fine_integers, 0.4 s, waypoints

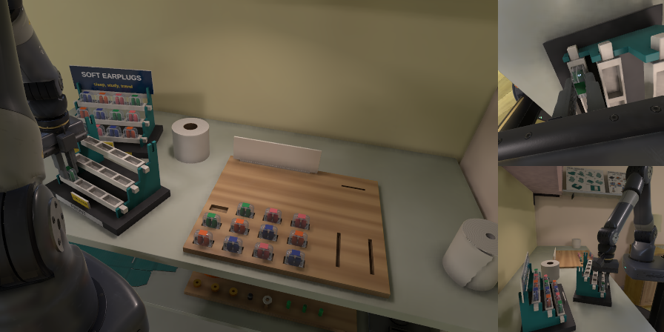R 331 325 812, 1 0 -100, 100 -3 1, 15. Base. Camera -40 -365 1320, 72 39 -58, 50 -86 5
33062,32517,81204,22558,21852,128,1542,0,0,0

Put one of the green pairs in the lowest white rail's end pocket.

33062,32517,81204,22557,21850,126,3042,-35,3,0
